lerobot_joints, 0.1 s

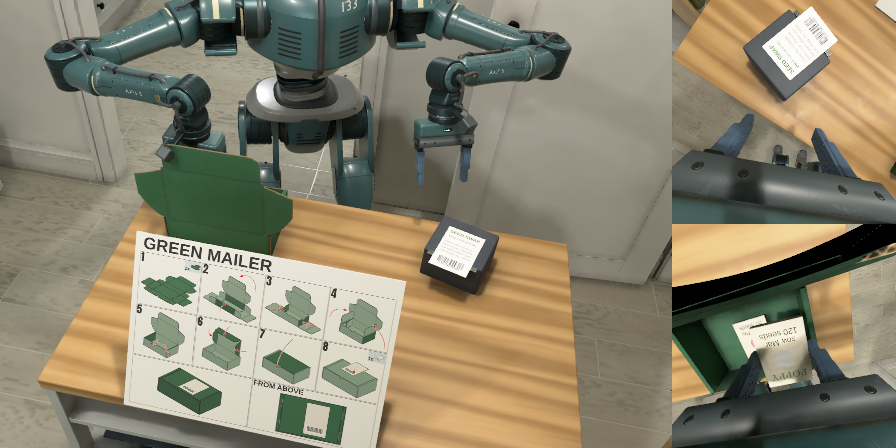R joints 74 66 -69 123 88 -99 78, 374 -275 990, -1 0 -100, -39 -92 1, 63. L joints 81 57 -75 126 71 -92 67, 435 214 1016, 34 2 -94, 1 -100 -2, 81. Torso joints 413. Base. Camera 1425 -211 1895, -70 15 -70, 16 99 5
{"right_j1.pos": 73.8, "right_j2.pos": 66.2, "right_j3.pos": -69.3, "right_j4.pos": 122.6, "right_j5.pos": 87.7, "right_j6.pos": -98.8, "right_j7.pos": 77.9, "right_grip.pos": 57, "left_j1.pos": 81.5, "left_j2.pos": 56.7, "left_j3.pos": -75.4, "left_j4.pos": 125.5, "left_j5.pos": 71.5, "left_j6.pos": -92.3, "left_j7.pos": 66.7, "left_grip.pos": 73, "t1.pos": 413.3, "forward.pos": 0.0, "left.pos": 0.0, "turn_left.pos": 0.0}

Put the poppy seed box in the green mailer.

{"right_j1.pos": 72.9, "right_j2.pos": 57.4, "right_j3.pos": -70.9, "right_j4.pos": 119.6, "right_j5.pos": 84.7, "right_j6.pos": -98.6, "right_j7.pos": 80.4, "right_grip.pos": 55, "left_j1.pos": 81.5, "left_j2.pos": 56.7, "left_j3.pos": -75.3, "left_j4.pos": 125.5, "left_j5.pos": 71.5, "left_j6.pos": -92.3, "left_j7.pos": 66.8, "left_grip.pos": 73, "t1.pos": 413.2, "forward.pos": 0.0, "left.pos": 0.0, "turn_left.pos": 0.0}
